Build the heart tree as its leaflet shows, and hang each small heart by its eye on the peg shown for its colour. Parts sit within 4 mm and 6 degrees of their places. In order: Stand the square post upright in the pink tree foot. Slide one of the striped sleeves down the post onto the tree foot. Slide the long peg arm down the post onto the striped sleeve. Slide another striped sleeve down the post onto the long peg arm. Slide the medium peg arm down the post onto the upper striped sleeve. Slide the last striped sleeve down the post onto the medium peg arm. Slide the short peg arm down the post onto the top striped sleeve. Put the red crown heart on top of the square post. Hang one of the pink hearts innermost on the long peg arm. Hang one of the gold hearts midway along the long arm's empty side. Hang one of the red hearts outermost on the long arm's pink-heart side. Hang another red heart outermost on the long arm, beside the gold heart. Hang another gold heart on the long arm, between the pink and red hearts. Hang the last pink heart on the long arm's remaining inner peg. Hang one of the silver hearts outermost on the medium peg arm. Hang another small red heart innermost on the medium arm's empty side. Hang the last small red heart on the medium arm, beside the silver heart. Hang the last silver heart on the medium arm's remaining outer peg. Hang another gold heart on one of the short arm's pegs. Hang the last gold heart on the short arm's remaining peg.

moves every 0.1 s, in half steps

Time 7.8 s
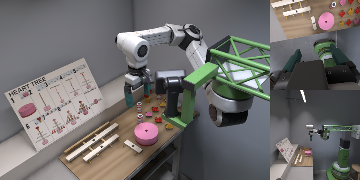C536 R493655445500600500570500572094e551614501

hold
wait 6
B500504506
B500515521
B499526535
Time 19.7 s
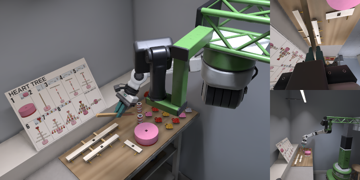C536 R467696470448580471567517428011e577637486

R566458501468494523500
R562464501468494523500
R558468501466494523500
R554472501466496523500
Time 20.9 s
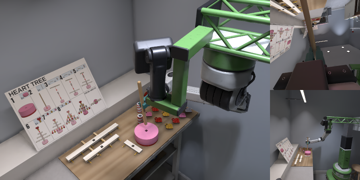C536 R497684471429511430570502429011e600670457

R526504501476496516500
R516518500486498510500
R506526500494498504500
R502520500
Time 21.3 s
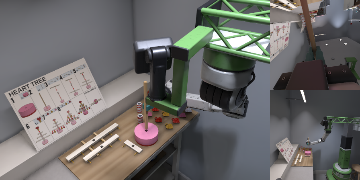C536 R500688471430500428572500430011e598675454

hold
hold
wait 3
R498500500
hold
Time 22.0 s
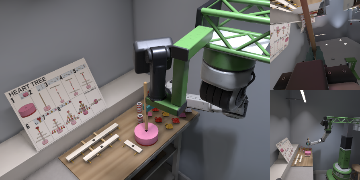C536 R500688471430500428572500430011e598675454

hold
R500498500
hold
R500500500
R500504502
R500508502
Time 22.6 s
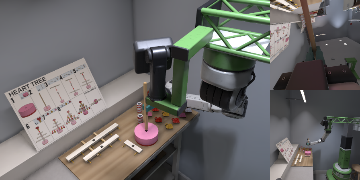C536 R499689471430500428572500430011e597675454

R500510500
R500512500
R500512500
R502510500
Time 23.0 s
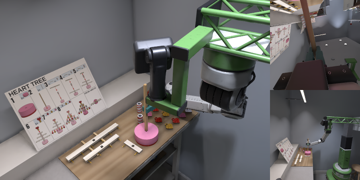C536 R499691471430500428572500430011e596676454

R502510500
R500512500500500500500
R500512500
R500510500
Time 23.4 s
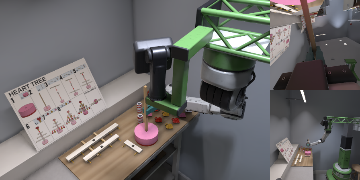C536 R499694471430500428572500430011e596677453

R500510500
R500512500
R500512500
R500510500
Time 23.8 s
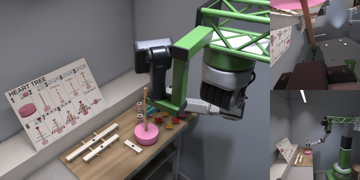C536 R499696471430500428572500430011e595677453

R500510500
R500512500
R500512500
R500512500
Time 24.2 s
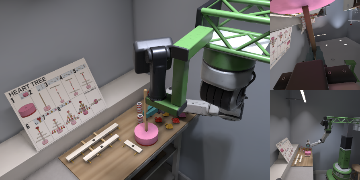C536 R499699471430499428572500430011e594678453

R500510500
R500510500
R502508500
hold
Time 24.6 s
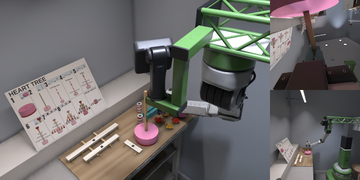C536 R500701471430499428572500430011e593678453

hold
R500500500
hold
hold
hold
hold
R500500500500500500515
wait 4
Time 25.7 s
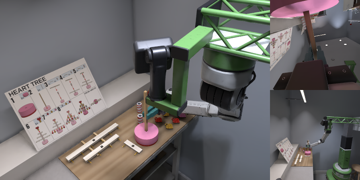C536 R499701471430499428572500430021e593678453

hold
hold
hold
R510500508
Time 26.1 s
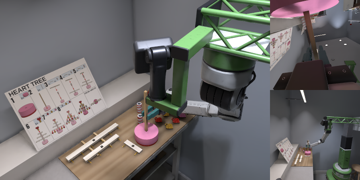C536 R499701471430499428572500430026e593678453

R524500524
R533504541502504496517
R531510549508510488500
R521516548512518482500
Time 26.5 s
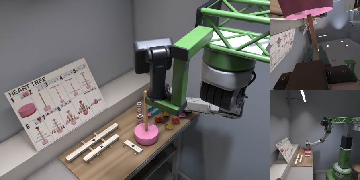C536 R505702479428504431569499428026e595676455

R509522536516522478500
R499524528516524476500
R497522528515524474500
R497522530515524474500
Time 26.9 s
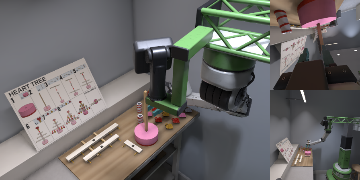C536 R506707486420524445556496417043e602673453

R499524532515524474500
R499528536516524476500
R499534542516524476500
R495540548516524476500
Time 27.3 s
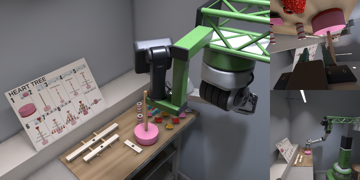C536 R506713494418545464539497408043e606669453

R489546548516522478500
R481544534512516484500
R474534513506510492500
R478520500502504496500
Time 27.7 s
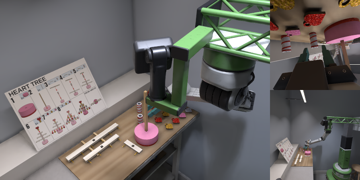C536 R502722501421557477528500404043e604668456

R490508498
hold
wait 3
R500500500
R502500502
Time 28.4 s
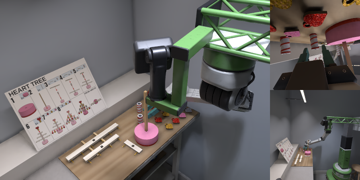C536 R501723501421558478527500404043e603669457

hold
hold
hold
hold
Re492522484
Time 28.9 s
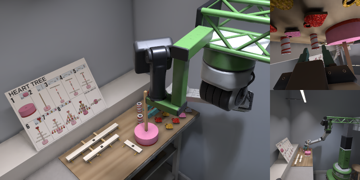C536 R501723501421558478527500404043e603669457

Re481540470
R498500498e477544466
Re475540470
Re473538471
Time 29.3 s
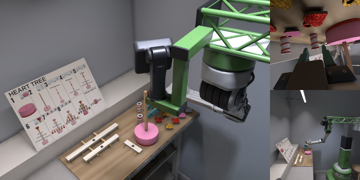C536 R501723501421558478527500404043e599677450

hold
hold
hold
hold
R486510496
